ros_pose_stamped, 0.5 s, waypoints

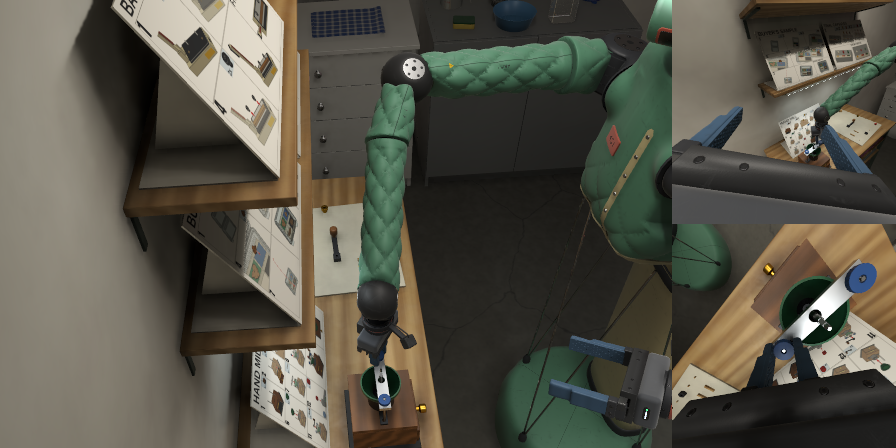R 745 250 203, 0 0 -100, 58 82 0, 26. L 528 610 683, 82 -55 -16, -57 -74 -35, 110. Base. Camera 862 1073 1495, -4 -70 -72, -99 10 -5
right_pose: {position: {x: 0.7450, y: 0.2496, z: 0.2030}, orientation: {x: -0.303, y: -0.953, z: -0.002, w: 0.001}}
right_gripper: {position: 0.0258}
left_pose: {position: {x: 0.5278, y: 0.6100, z: 0.6834}, orientation: {x: 0.676, y: -0.351, z: 0.644, w: 0.076}}
left_gripper: {position: 0.1100}
base: {forward: 0.0000, left: 0.0000, turn_left: 0.000}

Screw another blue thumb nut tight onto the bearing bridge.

right_pose: {position: {x: 0.7442, y: 0.2494, z: 0.2032}, orientation: {x: -0.714, y: -0.700, z: -0.002, w: 0.001}}
right_gripper: {position: 0.0000}
left_pose: {position: {x: 0.5278, y: 0.6099, z: 0.6833}, orientation: {x: 0.676, y: -0.351, z: 0.644, w: 0.076}}
base: {forward: -0.0001, left: 0.0001, turn_left: 0.000}
